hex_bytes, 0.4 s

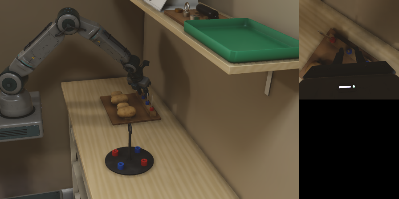R -2 812 1798, 27 86 43, 84 1 -55, 34. Camera 875, 2 43 90, 100 -4 0

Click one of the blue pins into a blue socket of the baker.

8018087FC7F67E57FAFFF
